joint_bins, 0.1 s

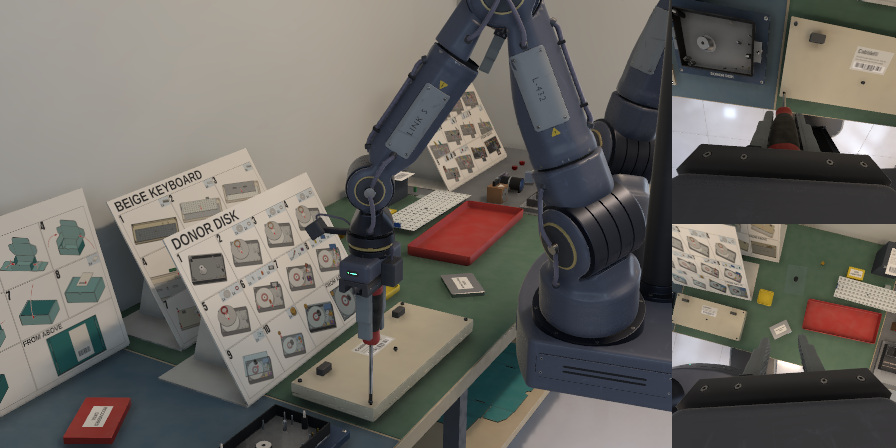R joints 52 -27 26 104 8 72 -39, 327 -327 464, 39 5 -92, 15 -99 1, 38. L joints -39 30 -55 124 9 34 -26, 359 255 168, 0 0 -100, -12 -99 0, 29. Torso joints 588. Base. Camera -45 1360 754, 36 -87 -34, -93 -37 -2

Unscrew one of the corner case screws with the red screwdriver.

128 128 128 128 128 128 128 89 122 133 118 129 142 129 160 1 128 128 128 128
